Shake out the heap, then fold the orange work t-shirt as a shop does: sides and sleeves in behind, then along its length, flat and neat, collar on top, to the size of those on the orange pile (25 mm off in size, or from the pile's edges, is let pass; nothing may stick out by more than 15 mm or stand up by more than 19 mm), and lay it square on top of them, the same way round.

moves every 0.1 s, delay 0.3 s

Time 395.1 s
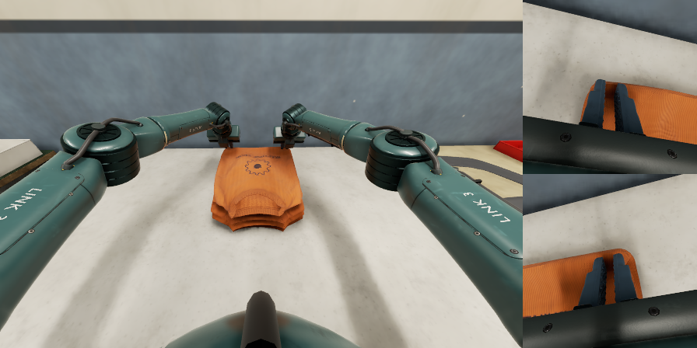C538 R525590411499580560600500501011e555540310 L466590412499580560600501501013e435537311 E500538

hold
hold
hold
hold
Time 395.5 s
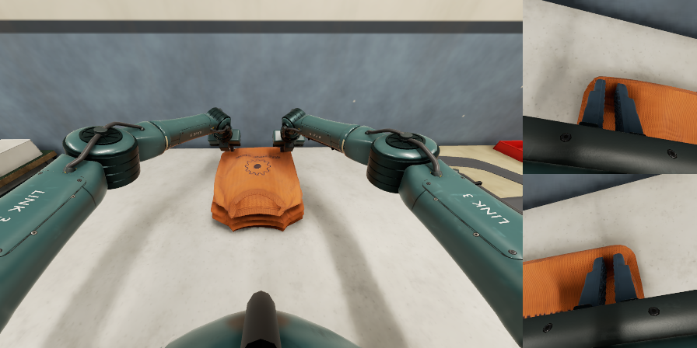C538 R524592411499580561600500501011e556541310 L466593411499580560600500501012e435539311 E500538

hold
L500501500
L500502500
L500503500
L499503500
L500503500
L500503500
L500503500
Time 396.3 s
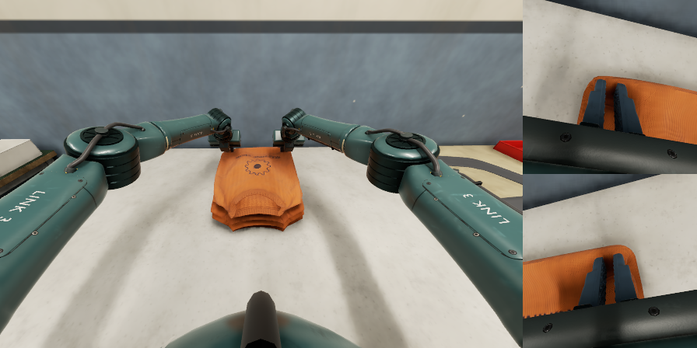C538 R524592411499580561600500501011e556541310 L466593411499580560600500501012e435539311 E500538

L499504500
hold
L500504500500500500500
hold
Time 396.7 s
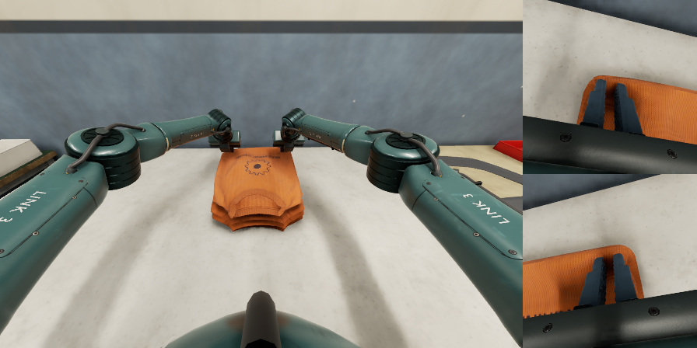C538 R524592411499580561600500501011e556541310 L466594411499580560600500501012e435539311 E500538

hold
L499504500
hold
R500503501
